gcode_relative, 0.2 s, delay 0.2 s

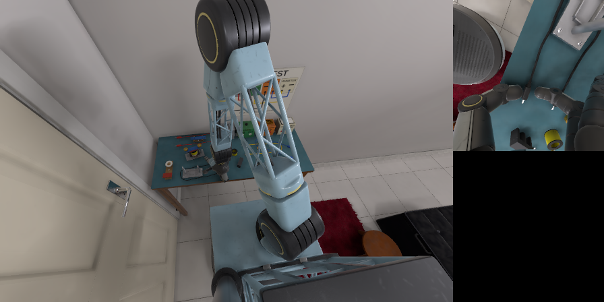R 438 173 806, 11 5 -99, 92 37 12, 21, tips 0 -23 157, 30 123 158, 0 21 160, -30 123 158. Camera 12 195 1667, 55 -8 -83, -15 -99 0

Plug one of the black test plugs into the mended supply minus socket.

G91 G1 X0.2 Y-0.2 Z-0.5 A0.2 B-0.2 C0.0 S7.6
M100 (thumb) 0.0 1.8 0.3
M100 (middle) 0.0 -3.4 0.0
